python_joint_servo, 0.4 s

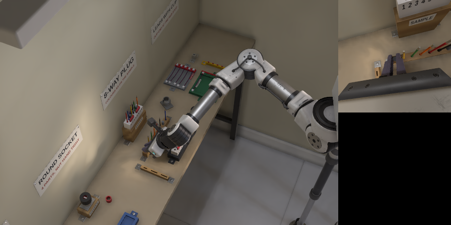R joints 51 97 -107 106 -130 66 90, 857 -45 47, 60 -21 -77, -34 -94 0, 10. Torso joints 615. Camera 596 928 1534, 10 -61 -79, -99 -13 -3
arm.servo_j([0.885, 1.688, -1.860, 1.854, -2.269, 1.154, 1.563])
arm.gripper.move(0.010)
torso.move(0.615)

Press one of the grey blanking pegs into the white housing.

arm.servo_j([0.956, 1.770, -1.776, 2.004, -2.194, 1.228, 1.585])
arm.gripper.move(0.000)
torso.move(0.616)
